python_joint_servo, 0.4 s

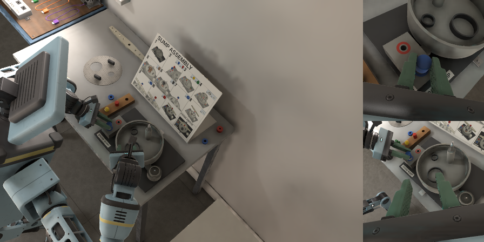R joints 120 99 -54 130 -51 68 -17, 371 -314 1117, 45 62 -64, 81 -58 1, 38. L joints 94 16 -73 126 -146 79 50, 442 -90 918, 51 -58 -64, -75 -66 0, 22. Torso joints 354. Base. Camera 19 -796 2271, 43 32 -84, 74 -67 12
right.servo_j([2.099, 1.728, -0.946, 2.270, -0.891, 1.185, -0.301])
right.gripper.move(0.038)
left.servo_j([1.642, 0.287, -1.272, 2.197, -2.547, 1.379, 0.865])
left.gripper.move(0.022)
torso.move(0.354)
base.move(0.000, 0.000, 0.000)

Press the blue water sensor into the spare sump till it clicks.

left.servo_j([1.634, 0.296, -1.296, 2.193, -2.569, 1.356, 0.873])
left.gripper.move(0.001)
